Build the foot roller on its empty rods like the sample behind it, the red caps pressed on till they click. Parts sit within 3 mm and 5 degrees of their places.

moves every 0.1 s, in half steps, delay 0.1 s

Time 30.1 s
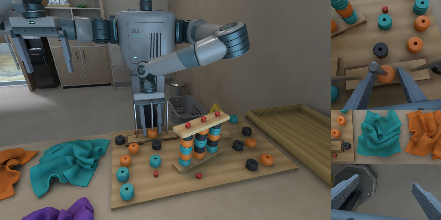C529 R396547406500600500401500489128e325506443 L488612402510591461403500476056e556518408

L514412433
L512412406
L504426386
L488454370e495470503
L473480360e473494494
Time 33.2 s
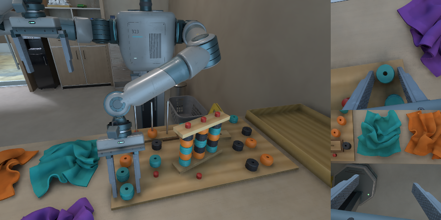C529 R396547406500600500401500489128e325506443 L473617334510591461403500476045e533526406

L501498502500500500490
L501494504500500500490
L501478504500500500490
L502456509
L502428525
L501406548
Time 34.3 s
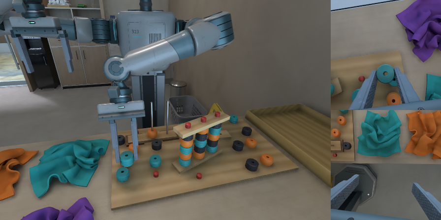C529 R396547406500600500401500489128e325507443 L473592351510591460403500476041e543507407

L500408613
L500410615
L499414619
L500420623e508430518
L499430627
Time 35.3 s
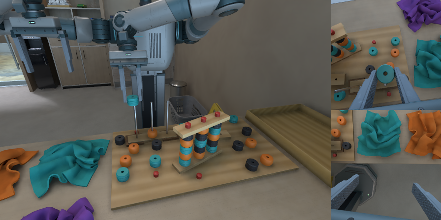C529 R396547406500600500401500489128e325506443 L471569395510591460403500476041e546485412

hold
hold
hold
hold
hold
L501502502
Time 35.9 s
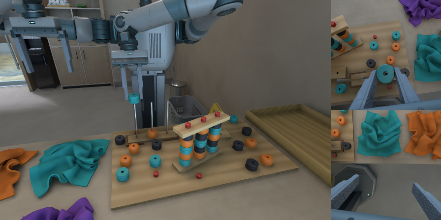C529 R396547406500600500401500489128e325506443 L471570398510591461403500476041e545485412

L501508502
L501512502
L501514502
L501514502
L501516502
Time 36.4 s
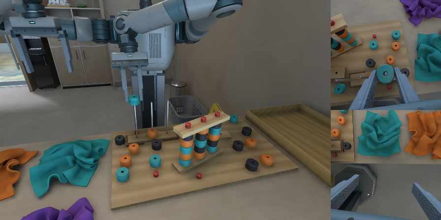C529 R396547406500600500401500489128e325506443 L471572398510591461403500476041e545487411

hold
hold
hold
hold
L501522502
L501550502
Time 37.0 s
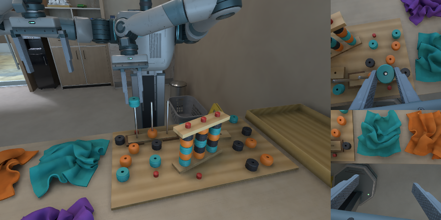C529 R396547406500600500401500489128e325506443 L471574398510591460403500476041e544488411

L501584502
L501608502e480572481
L501626502
L501632504
L501626504
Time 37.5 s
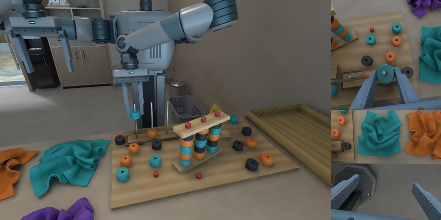C529 R396547406500600500401500489128e325506443 L471592398510591461403501476041e541502407

L501614504
L501590502
L501564502
L501536502
hold
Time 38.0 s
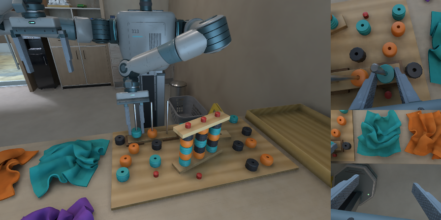C529 R396547406500600500401500489128e325506443 L471612398510591461403500476041e539515406

hold
hold
hold
L501498502500500500515
hold
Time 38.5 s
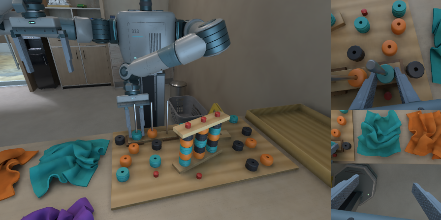C529 R396547406500600500401500489128e325506443 L471613398510591461403500476043e539515406

hold
hold
L502494500
L503476495
L506454483
L508428457
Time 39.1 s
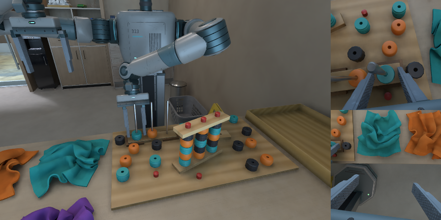C529 R396547406500600500401500489128e325506443 L471612398510591461403500476056e539515406

L511414429
L508426395
L501448373500500502500
L490480358
L482504352
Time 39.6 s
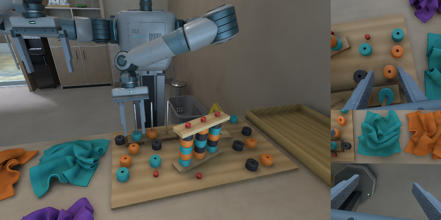C529 R397547406500600500401500489128e325506443 L472599381510591461403500476056e544506407

L475524354
L473534362
L476536385
L484530412
L490520446
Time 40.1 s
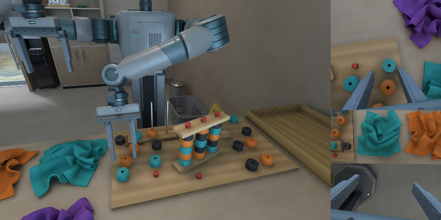C529 R396547406500600500401500489128e325506443 L467604354510592461403500476056e538512406

L496510472
hold
hold
hold
hold
L503516507
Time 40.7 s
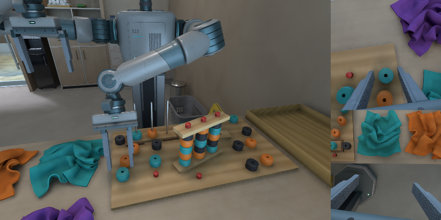C529 R396547406500600500401500489128e325506443 L466606349510591461403500476056e535516406

L502534509
L504552509
L503556507
L503546505
L501530504
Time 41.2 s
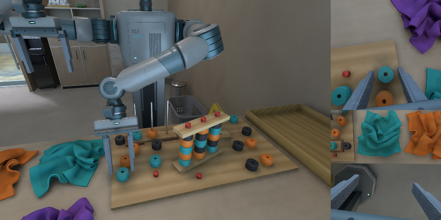C529 R396547406500600500401500489128e325506443 L467614349510591461403500476056e534521405

L501514502
hold
hold
L501500502500500500460
L501498502500500500460
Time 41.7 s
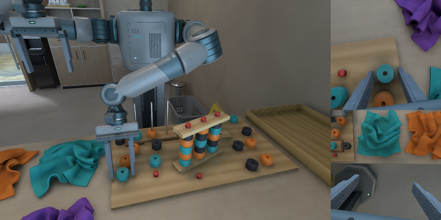C529 R396547406500600500401500489128e325506443 L467617350510591460403500476056e534522405

L501498502500500500460
L501498502500500500490
L501494502500500500490
L503478505500500500490
L504454507e504466501
L515426524
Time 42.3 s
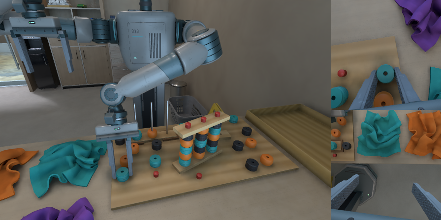C529 R396547406500600500401500489128e325506443 L467616350510591461403500476041e534521405

L529404542
L543396563
L553396578
L561400590
L566404596
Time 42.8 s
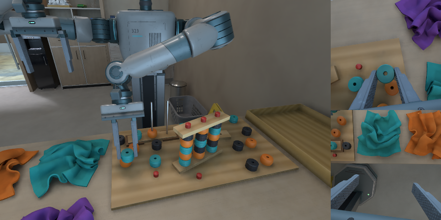C529 R396547406500600500401500489128e325506443 L473598359509591460403499476041e546505407

L565406598
L567408600
L566412602
L568414604
L569420609500498498500e567432540
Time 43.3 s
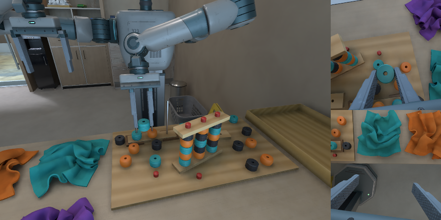C529 R396547406500600500401500489128e325506443 L485580378509591460403499476041e561491413

L570428611e564434544
L572446614
L570466613
L561488597
L550504576
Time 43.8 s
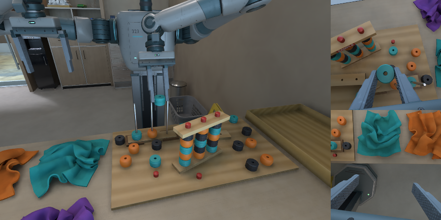C529 R396547406500600500401500489128e325506443 L498569399510591459403500476041e573481421

L532508549
hold
hold
hold
hold
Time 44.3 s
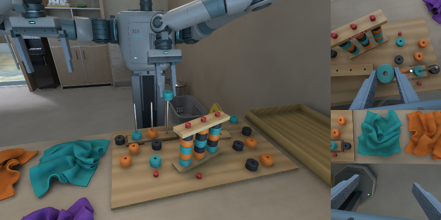C529 R396547406500600500401500489128e325507443 L503570406510591460403500475041e576481422

hold
L503504503
L503508503
L503512503
L503514503
L501514502
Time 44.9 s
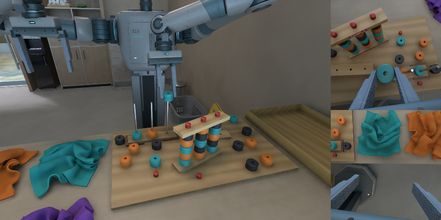C529 R396547406500600500401500489128e325506443 L503572406510591460403500475041e576482421

L501516502
hold
hold
hold
hold
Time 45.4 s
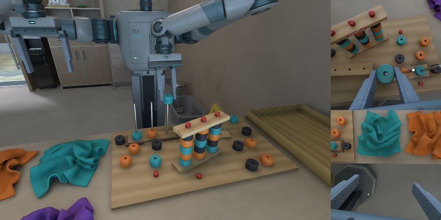C529 R396547406500600500401500489128e325506443 L503574406510591460403500475041e575484420

hold
L501524502
L501550502e496538483
L501586502e488564473
L501608502e485586468
L501626502e485600466
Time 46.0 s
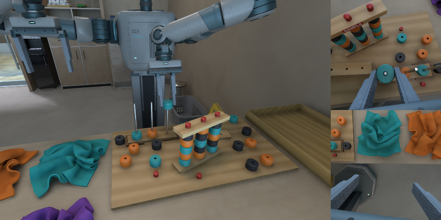C529 R396547406500600500401500489128e325506443 L503585406510591460403500475041e574492417

L501632502e483608469
L503626505
L503614505
L503590505
L501564504
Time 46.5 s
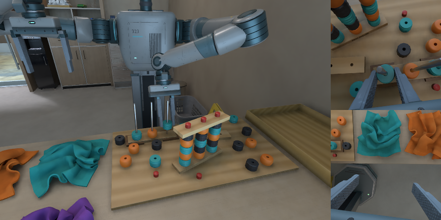C529 R396547406500600500401500489128e325506443 L503609406510591460403500475041e571512412

L501536502
hold
hold
L501500502
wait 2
L501498502500500502515
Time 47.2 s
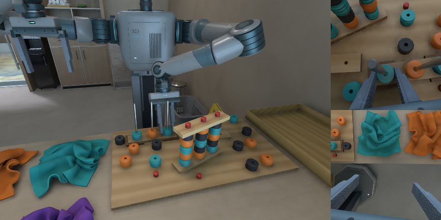C529 R396547406500600500401500489128e325506443 L503613406510591460403500475041e570516412

hold
hold
L501498502500500500500
L503490495
L506472483
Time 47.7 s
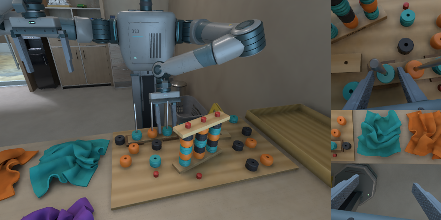C529 R396547406500600500401500489128e325506443 L504613407510591460403500475056e571516412

L513448464
L524424442
L542414428502498500500
L562414422502494500500e574420544
L584430440504492501500e588438554
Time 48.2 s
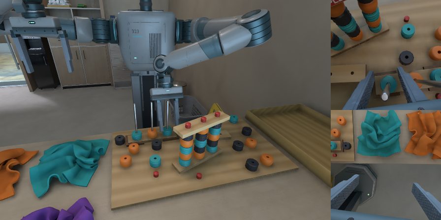C529 R396547406500600500401500489128e325506443 L506604399510591460403500475056e576507415

L610452468503492503500e605456568
L629474502505490503500
L639492529505490503500
L643504548506490501500
L643508556506490501500
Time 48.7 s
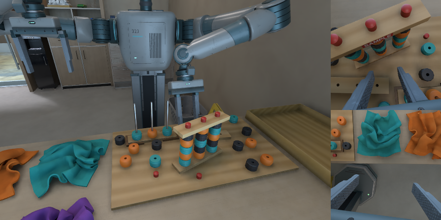C529 R396547406500600500401500489128e325506443 L527595393511593464405499470056e597498428

L643510554506488501500e618512616
L645508547506488501500e610512625
L646512526508488502500e600514624
L645514497508488502500e586532615
L637520467508488502500e567542592
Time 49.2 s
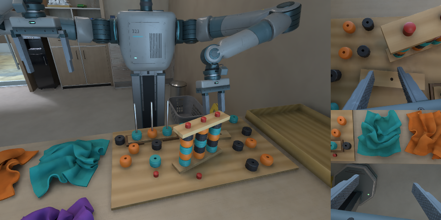C529 R397547406500600500401500489128e325507443 L555597401512594469407499463056e620501451

L628524438508488502500
L616528416506488501500
L604528399506488501500
L596528391504488501500
L588524387503490503500
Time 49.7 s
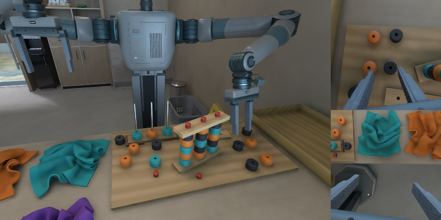C529 R397547406500600500401500489128e325506443 L580602390512596475410500456056e629507462

L576520397e472508452
L561516414e474510455
L543512440498498500500
L523504464
hold
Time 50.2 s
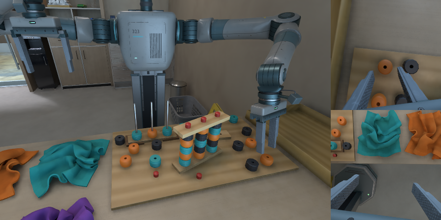C529 R397547406500600500401500489128e325506443 L595606370512597478412499452056e625510455

hold
L500498500
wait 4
L498498501
hold
hold
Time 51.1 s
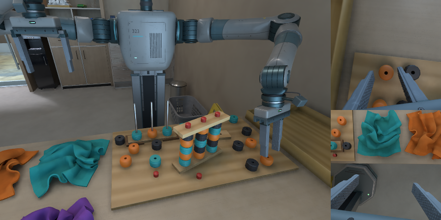C529 R397547406500600500401500489128e325506443 L595607369512597477413499451056e624510455

L499516504
L499534504
L501550504
L501556502
L501546502500500500500
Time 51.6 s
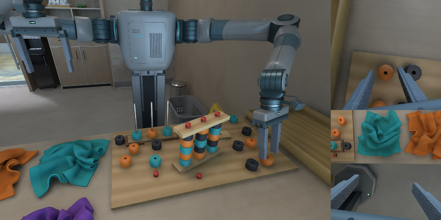C529 R397547406500600500401500489128e325506443 L595612369512597477413499451056e624513453

L500532502
L500514502
hold
hold
L500498502500500500460
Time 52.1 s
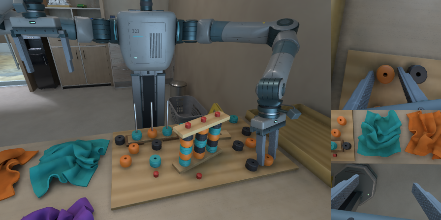C529 R397547406500600500401500489128e325506443 L595617369512597477413499451056e623515452

L500498502500500500460
L500498502500500500460
hold
L500494502
L498476501
L493450503
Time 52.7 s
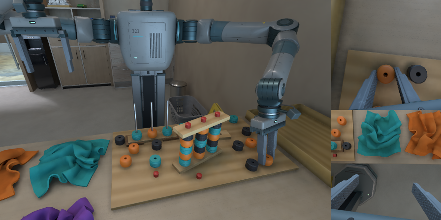C529 R397547406500600500401500489128e325506443 L595617369512597477413500451041e623515452

L477418503e498460501
L456392504500502500500e492444498
L434378503500504500500
L417374503500506500500
L407376503502506500500
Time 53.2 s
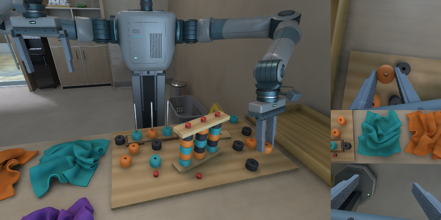C529 R397547406500600500401500489128e325507443 L588600369512597477412499452041e623508453

L401378501502508500500
L397382502502508500500e457434465
L392386505500510500500
L389392511500510500500
L381402517500510500500
